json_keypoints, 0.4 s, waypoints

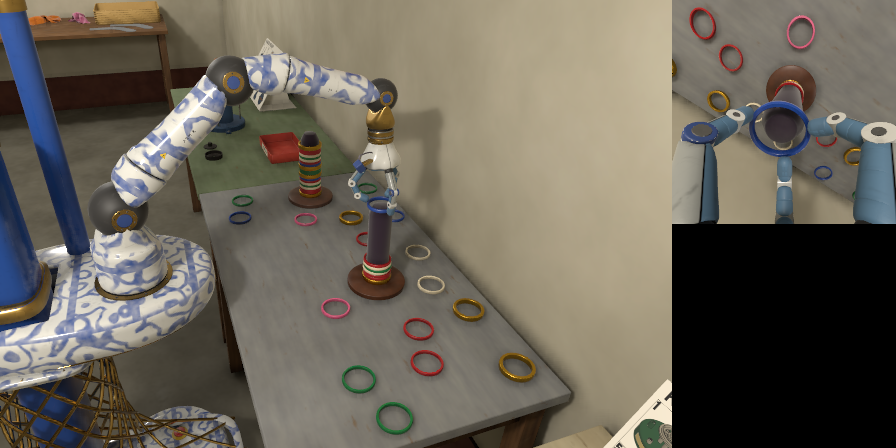R 634 1 239, 2 -12 -99, -8 99 -12, 62, tips 0 -47 149, 30 19 134, -29 18 134. Base. Camera 168 -989 837, 29 80 -52, 95 -33 2
{"arm": {"points": [632.0, 15.5, 358.1, 637.3, -39.2, 244.0, 630.4, 41.5, 234.1], "thumb": [0.0, -46.8, 149.2], "index": [29.6, 19.4, 133.6], "middle": [-29.2, 17.8, 133.9]}, "base": [0.0, 0.0, 0.000]}

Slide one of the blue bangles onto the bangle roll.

{"arm": {"points": [632.0, 16.4, 313.0, 636.7, -32.1, 198.3, 631.0, 34.3, 189.7], "thumb": [0.0, -38.9, 147.4], "index": [24.7, 15.1, 131.6], "middle": [-25.2, 15.5, 132.6]}}
